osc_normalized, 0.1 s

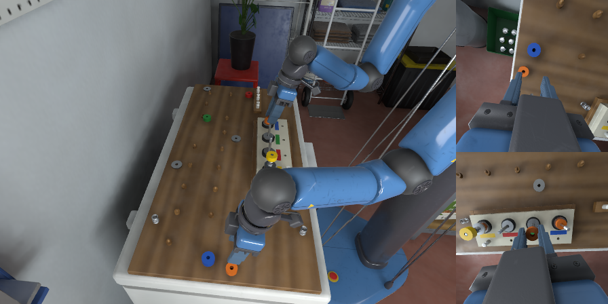R 455 -35 147, 24 3 -97, 12 -99 0, 26. L 538 395 86, 24 0 -97, 3 -100 1, 41. Base. Camera 541 684 654, 5 -72 -69, -100 -10 2

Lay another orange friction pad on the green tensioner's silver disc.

[0.000, 0.000, 0.000, 0.000, 0.000, 0.000, 0.56, 0.007, 0.030, -0.033, -0.001, -0.001, -0.010, 0.13, 0.000, 0.000, 0.000]
